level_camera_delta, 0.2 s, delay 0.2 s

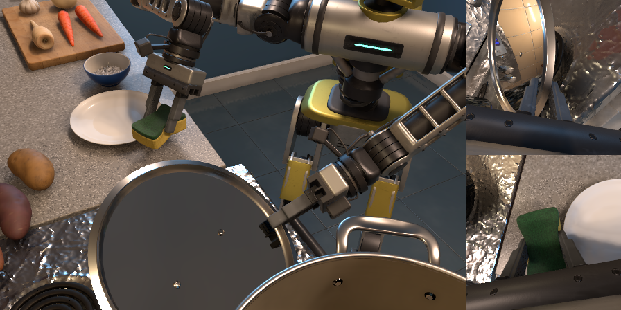R -125 566 758, -30 87 -40, -79 1 61, 46. L 90 590 528, -83 44 -34, 20 81 56, 18. Camera 638, 2 65 76, 100 -3 0

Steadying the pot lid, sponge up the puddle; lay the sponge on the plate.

R432509557500527500498 L500502500500500499495
